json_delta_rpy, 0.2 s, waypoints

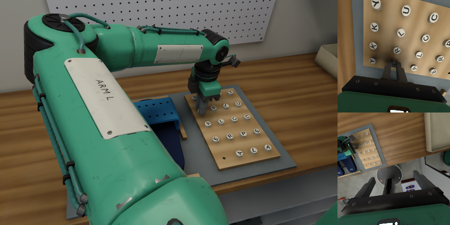R 489 -186 399, 0 0 -100, 0 -100 0, 110. L 625 105 36, 0 0 -100, -99 -12 0, 15. Camera 75 304 565, 71 -13 -69, -15 -99 3

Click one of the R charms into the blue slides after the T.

{"right": {"position": {"x": 0.0, "y": 0.6, "z": 0.1}, "rotation": {"roll": 0.0, "pitch": -0.1, "yaw": 0.0}}, "left": {"position": {"x": -0.6, "y": 5.0, "z": 37.0}, "rotation": {"roll": -0.3, "pitch": -0.1, "yaw": -0.8}, "grip": 0.00}}
